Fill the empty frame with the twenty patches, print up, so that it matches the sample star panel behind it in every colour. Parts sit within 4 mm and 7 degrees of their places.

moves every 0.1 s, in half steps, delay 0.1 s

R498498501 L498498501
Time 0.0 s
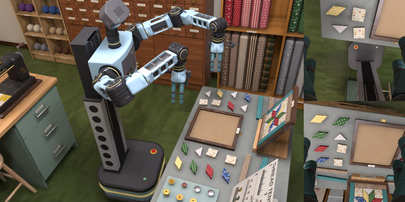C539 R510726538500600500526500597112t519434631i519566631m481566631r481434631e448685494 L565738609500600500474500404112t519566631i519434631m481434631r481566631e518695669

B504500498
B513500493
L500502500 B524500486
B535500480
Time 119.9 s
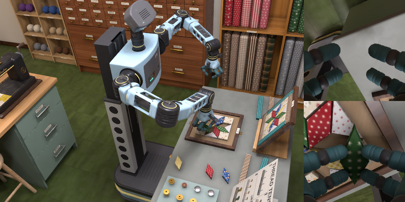C539 R542796547500600499417499444014t519485609i519516609m481516609r481485609e493715490 L566788646500600500570500428030t519523609i519477609m481477609r481524610e525717708

R536516598502470499500
R522520568503480498500
R512518535
R504510514
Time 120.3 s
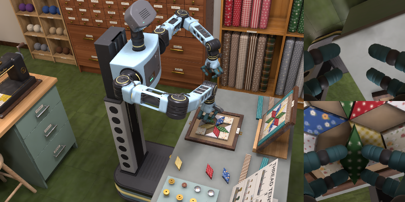C539 R548799563499600500428499431014t519485609i519516609m481516609r481485609e504719504 L566788646500600500570500428030t519523609i519477609m481477609r481524610e525717708

R499504503501498497500
hold
hold
hold
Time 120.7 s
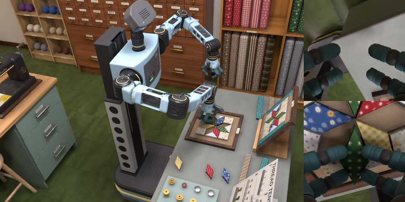C539 R548800564500600500429500430014t519485609i519516609m481516609r481485609e505720506 L566788646500600500570500428030t519523609i519477609m481477609r481524610e525717708

R499500498
R498504497
R496508498t500504498
R496510498
R497512499
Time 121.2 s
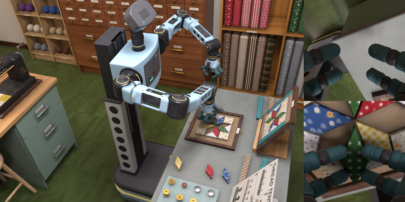C539 R548801563500600500429500430014t519485609i519516609m481516609r481485609e505720506 L566788646500600500570500428030t519523609i519477609m481477609r481524610e525717708

R497512499
R497512499
R499512498
R499512498
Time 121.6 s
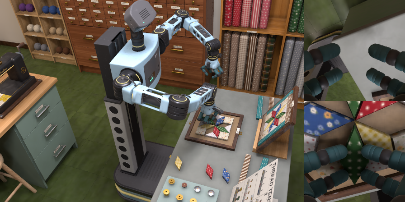C539 R548803564500600500429500430014t519485609i519516609m481516609r481485609e505721506 L566788646500600500570500428030t519523609i519477609m481477609r481524610e525717708

R499510498
R497508499
hold
hold
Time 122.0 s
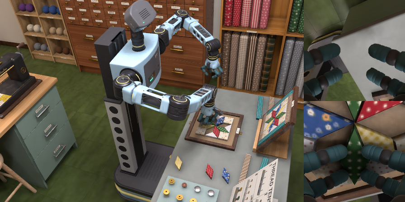C539 R548805563500600500429500430014t519485609i519516609m481516609r481485609e505722506 L566788646500600500570500428030t519523609i519477609m481477609r481524610e525717708

hold
Rt500503499i500494496r500505497
Rt500501500i500498499m500498499r500502499
R497496499t500499500i500501500m500501500r500499500
R497492499t500497500i500503500m500503500r500497500
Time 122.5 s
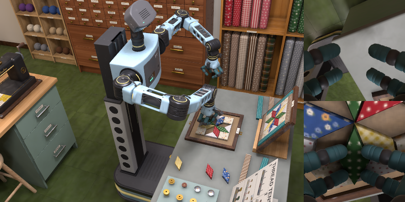C539 R548805563500600500429500430015t519485609i519515609m481516609r481484609e505722506 L566788646500600500570500428030t519523609i519477609m481477609r481524610e525717708

R497480499t500495500i500506500m500506500r500495500
R499468494t500494500i500507500m500507500r500493500
R495458473500506500500i500505500m500505500r500495500
R493458446500514500500t500497500
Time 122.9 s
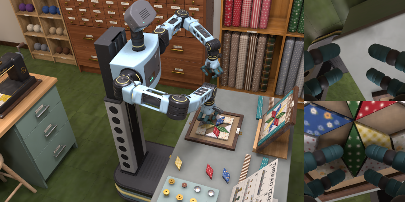C539 R548801563500600500428500430025t519479609i519521609m481521609r481479609e505721506 L566788646500600500570500428030t519523609i519477609m481477609r481524610e525717708

R487466409500524500500
R483480382501530502500
R481490364501534502500
R481496360499536503500e429484426
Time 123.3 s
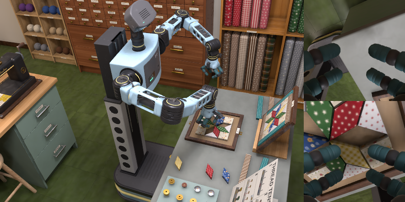C539 R546796548501600501420501440029t519477609i519523609m481523609r481477609e498717496 L566788646500600500570500428030t519523609i519477609m481477609r481524610e525717708

R480498358498538501500
R481498360498538501500
R481500357498536501500
R481500357498536501500
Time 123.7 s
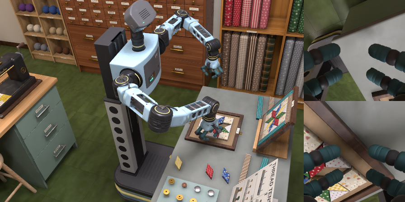C539 R543796525500600501409500459029t519477609i519523609m481523609r481477609e486715484 L566788646500600500570500428030t519523609i519477609m481477609r481524610e525717708

R481500357498536501500
R480500358500538500500
R480502363500536500500
R481504369497534499500
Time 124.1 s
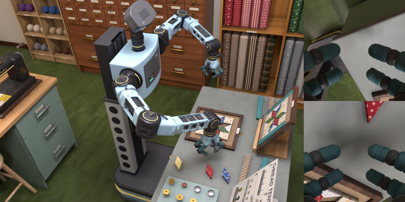C539 R540796501500600501402500479029t519477609i519523609m481523609r481477609e473716477 L566787646500600500570500428030t519523609i519477609m481477609r481524610e525717708

R485510394497526499500
R490512425498520501500
R494510459
R496506481
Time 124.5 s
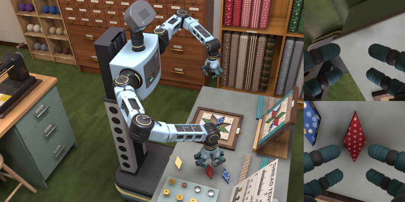C539 R538798484500600501400500494029t519477609i519523609m481523609r481477609e466717474 L566787645500600500570500428030t519523609i519477609m481477609r481524610e525717708

hold
R497500499
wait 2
R498510501e508496502
R499524503499502498500
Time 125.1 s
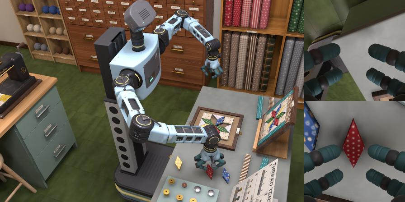C539 R538798483500600500400500495029t519477609i519523609m481523609r481477609e466717474 L566787646500600500570500428030t519523609i519477609m481477609r481524610e525717708

R501538502
R499546503
R498542501
R497532499
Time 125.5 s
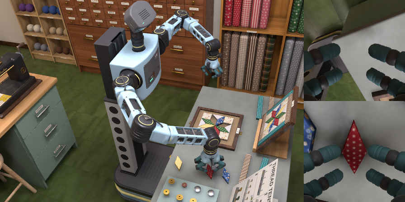C539 R538804483500600500400500496029t519477609i519523609m481523609r481477609e468718475 L566787646500600500570500428030t519523609i519477609m481477609r481524610e525717708

R498518501
R498508501
hold
hold
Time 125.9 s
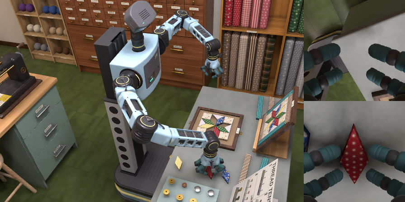C539 R538808483500600500400500496029t519477609i519523609m481523609r481477609e469720475 L566787646500600500570500428030t519523609i519477609m481477609r481524610e525717708

hold
R498500501t500505500i500495500m500495500r500505500
R498502501
Rt500505500i500495500m500495500r500505500
Rt500505500i500495500m500495500r500505500
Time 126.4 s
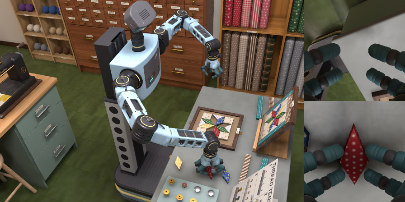C539 R538808483500600500400500496021t519481609i519519609m481519609r481481609e469720475 L566787646500600500570500428030t519523609i519477609m481477609r481524610e525717708

Rt500505500i500495500m500495500r500505500
Rt500505500i500495500m500495500r500505500
Rt500501500i500499500m500499500r500501500
Rt500502498i500497498m500497498r500502498
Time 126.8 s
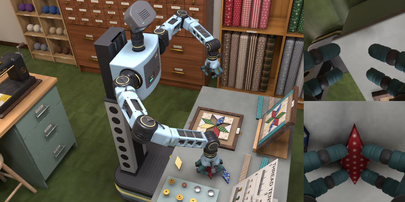C539 R538808483500600500400500496015t519485610i519516610m481516610r481485610e469720475 L566787646500600500570500428030t519523609i519477609m481477609r481524610e525717708

Rt500503497i500495496m500495496r500504497
Rr500504497
Rm500496497
R497496499m500495497
R497482499t500504497i500494496m500494496r500505496
R499466503
R502448515t500505497i500493496m500493496r500506496
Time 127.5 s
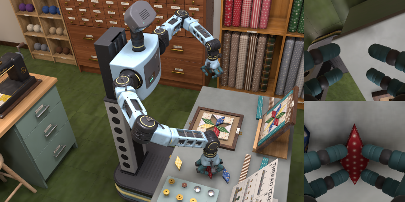C539 R538807483500600500400500496015t519485609i519516609m481516609r481485609e469720475 L566788646500600500570500428030t519523609i519477609m481477609r481524610e525717708

R506440534
R511446565
R518458596501502502500
R523474619
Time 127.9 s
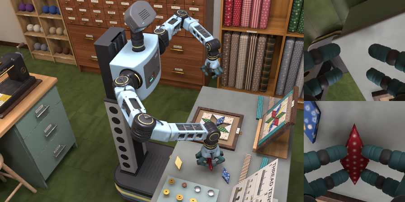C539 R539798490501600500400501496015t519485609i519516609m481516609r481485609e468717475 L566787646500600500570500428030t519523609i519477609m481477609r481524610e525717708

R525486630
R525494634500502500500e571496537
R525498634e576496545
R526500636502502499500
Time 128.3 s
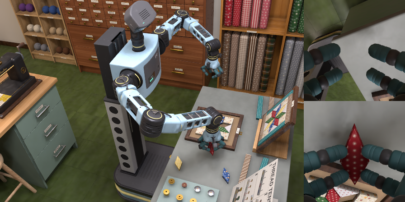C539 R544796511500600499400500498015t519485609i519516609m481516609r481485609e477716479 L566787646500600500570500428030t519523609i519477609m481477609r481524610e525717708

R526500636502502499500
R526500636502502499500
R525498634502502499500
R525498634502502499500
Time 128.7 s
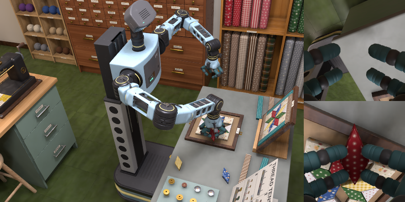C539 R549796534500600499400500499015t519485609i519516609m481516609r481485609e490716488 L566788646500600500570500428030t519523609i519477609m481477609r481524610e525717708

R525498634502504499500
R523504631
R522510622
R517516595
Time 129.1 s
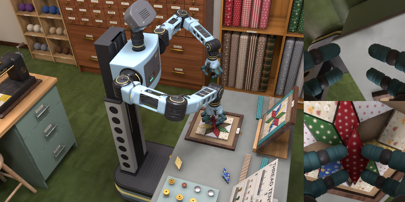C539 R554796556499600500400499501015t519485609i519516609m481516609r481485609e502718502 L566788646500600500570500428030t519523609i519477609m481477609r481524610e525717708

R510522564
R504516533
hold
R498502504i500493495m500493495r500506497
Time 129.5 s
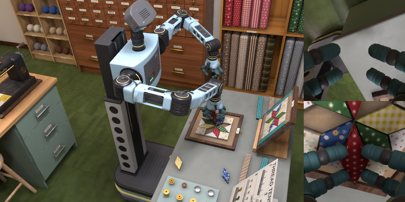C539 R556799567500600500400500501015t519485609i519516609m481516609r481485609e508721512 L566788646500600500570500428030t519523609i519477609m481477609r481524610e525717708

hold
hold
R497502499
R499504498
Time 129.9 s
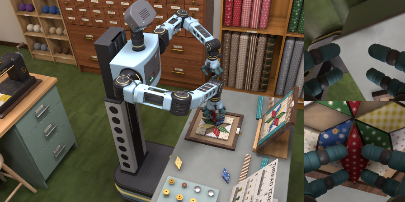C539 R556800567500600500400500501015t519485609i519516609m481516609r481485609e508721512 L566788646500600500570500428030t519523609i519477609m481477609r481524610e525717708

R499508498
R497510499500498500500
R497512499
R497512499
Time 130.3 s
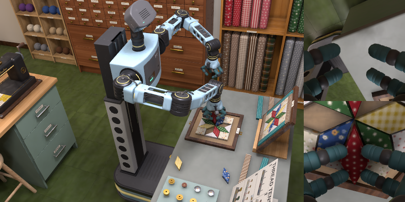C539 R556801567500600500400500500015t519485609i519516609m481516609r481485609e508722512 L566788646500600500570500428030t519523609i519477609m481477609r481524610e525717708

R499510498
R499512498
R497512499
R497512499
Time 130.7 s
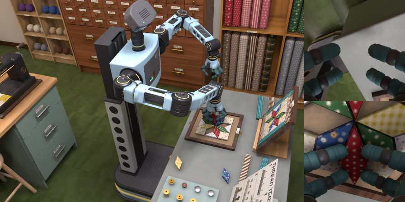C539 R557803567500600500400500500015t519485609i519516609m481515609r481485609e508723513 L566788646500600500570500428030t519523609i519477609m481477609r481524610e525717708

R497508499
hold
R497502499
hold
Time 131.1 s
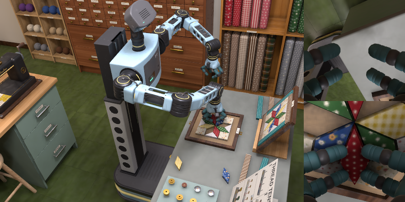C539 R557805567500600500400500500015t519485609i519516609m481515609r481485609e508724513 L566788646500600500570500428030t519523609i519477609m481477609r481524610e525717708

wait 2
Rt500503498i500496497m500496497r500504498
Rt500501500i500499500m500499500r500501500
Rt500498500i500502500m500502500r500498500
Rt500496500i500504500m500504500r500496500
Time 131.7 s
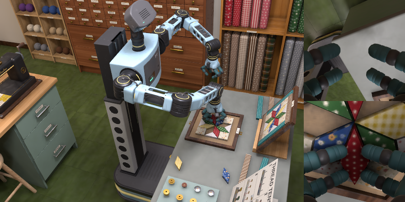C539 R557805567500600500400500500015t519485609i519516609m481516609r481485609e508724513 L566788646500600500570500428030t519523609i519477609m481477609r481524610e525717708

R499498498t500492500i500507500m500507500r500492500
Rt500494500
Rt500495500r500496500
R497498499t500499500
